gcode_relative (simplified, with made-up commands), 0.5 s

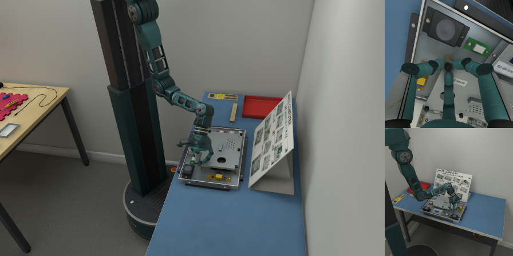R 446 -75 70, -1 0 -100, -41 91 1, 19, tips 0 -19 152, 15 9 152, -15 9 151. Base. Camera 1135 -799 1043, -56 55 -62, 73 68 -5

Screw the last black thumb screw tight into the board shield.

G91 G1 X0.5 Y-0.7 Z0.5 A-0.4 B0.0 C33.4 S13.0
M100 (thumb) 0.0 5.8 0.1
M100 (index) -3.4 -1.9 0.9
M100 (middle) 2.4 -0.9 0.9
